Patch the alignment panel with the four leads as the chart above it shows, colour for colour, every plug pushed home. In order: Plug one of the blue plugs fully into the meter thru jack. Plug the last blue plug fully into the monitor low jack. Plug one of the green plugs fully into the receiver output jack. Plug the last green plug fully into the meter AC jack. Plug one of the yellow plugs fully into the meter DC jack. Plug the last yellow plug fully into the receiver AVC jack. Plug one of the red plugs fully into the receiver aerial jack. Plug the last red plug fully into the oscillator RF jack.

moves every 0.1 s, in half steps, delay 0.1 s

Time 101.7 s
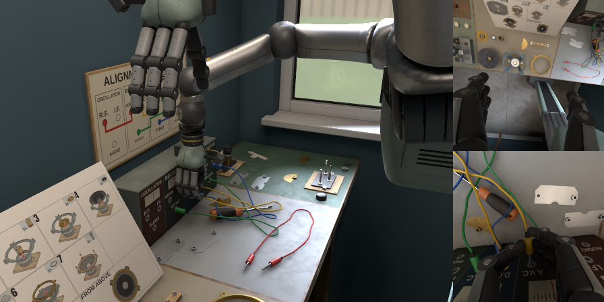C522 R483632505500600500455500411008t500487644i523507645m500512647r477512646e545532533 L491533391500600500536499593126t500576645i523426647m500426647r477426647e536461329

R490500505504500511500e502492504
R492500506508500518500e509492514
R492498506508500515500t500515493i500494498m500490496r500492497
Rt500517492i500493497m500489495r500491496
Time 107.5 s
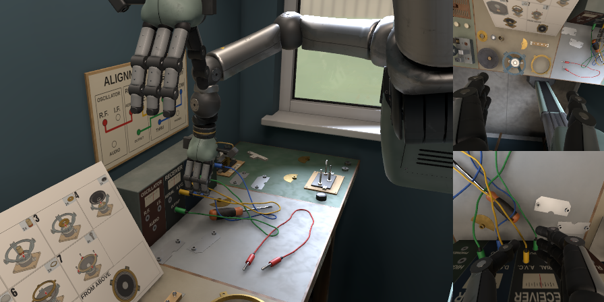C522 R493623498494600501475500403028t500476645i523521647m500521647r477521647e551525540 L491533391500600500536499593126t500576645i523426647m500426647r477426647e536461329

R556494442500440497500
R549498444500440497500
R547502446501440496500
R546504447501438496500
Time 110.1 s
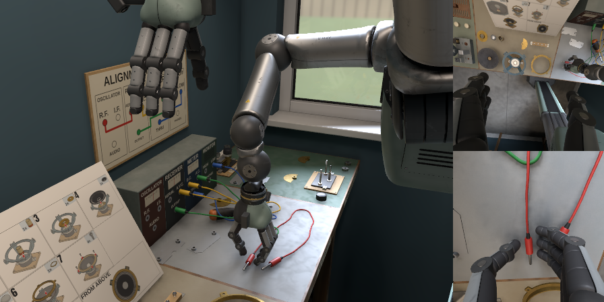C522 R522652462500600500592500461027t500477645i523521647m500521647r477521647e538540522 L491533390500600500536499593126t500576645i523426647m500426647r477426647e536461329

hold
hold
hold
hold
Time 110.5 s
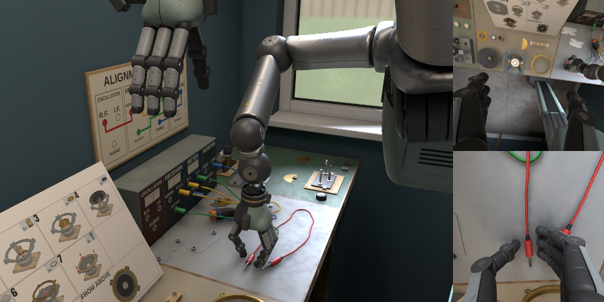C522 R522652462500600500592500461027t500477645i523521647m500521647r477521646e538540522 L491533391500600500536499593126t500576645i523426647m500426647r477426647e536461329

Rt500503500i500497500m500497500r500497500
Rt500505500i500495500m500495500r500495500
hold
R503508500t500505500i500495500m500495500r500495500
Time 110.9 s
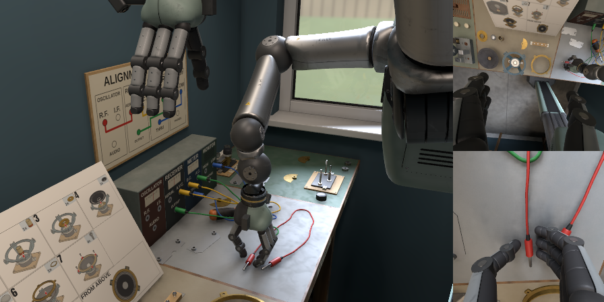C522 R522652462499600500592501461023t500479645i523518647m500518647r477518646e538540522 L491533391500600500536499593126t500576645i523426647m500426647r477426647e536461329

Rt500505500i500495500m500495500r500495500
Rt500505500i500495500m500495500r500495500
Rt500506500i500495500m500495500r500495500
Rm500495500
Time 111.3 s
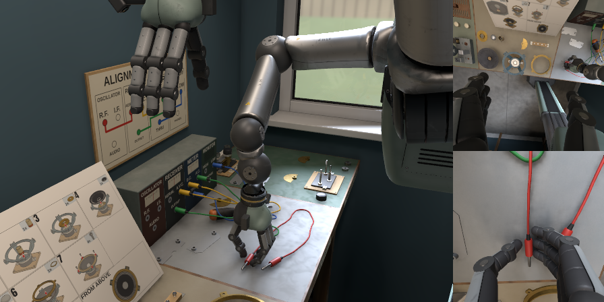C522 R521652462499600500592501460017t500480645i523513647m500514647r477513647e538540522 L491533391500600500536499593126t500576645i523426647m500426647r477426647e536461329

Rt500506500
Rt500506499
Rt500507499m500499500
Rt500505498i500498499m500498499r500499499
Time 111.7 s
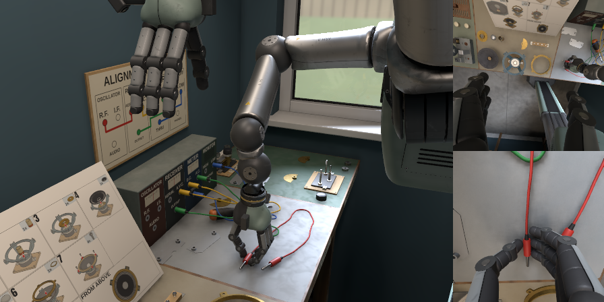C522 R521652462498600500592502460012t500482646i523511647m500511647r477511647e538540522 L491533391500600500536499593126t500576645i523426647m500426647r477426647e536461329

Rt500510496i500496498m500496498r500496498
Rt500514494i500494497m500493497r500494497
Ri500495498r500494498
hold
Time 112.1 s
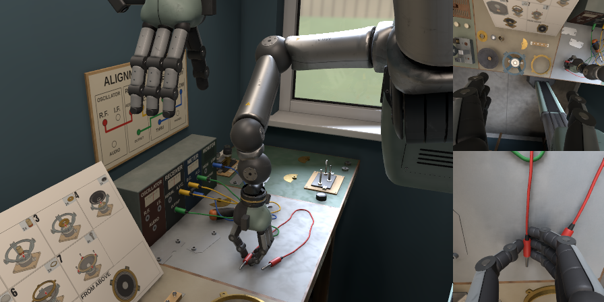C522 R521653462499600500592501461009t500484644i523508645m500510646r477509645e538540522 L491533391500600500536499593126t500576645i523426647m500426647r477426647e536461329

hold
R507492501t500518493i500494498m500491497r500493498e498492499
R507476501t500520491i500492497m500490496r500492497e499480502
R497456503498508499500r500491496e502468510
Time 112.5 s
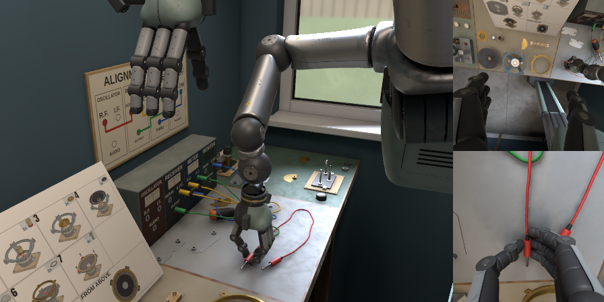C522 R522652462499600500592501461008t500485644i523507645m500511646r477509646e538540522 L491533391500600500536499593126t500576645i523426647m500426647r477426647e536461329

R495444506500518500500t500519491m500488495
R488436514500534500500
R483436520500546500500
R477444523500548500500
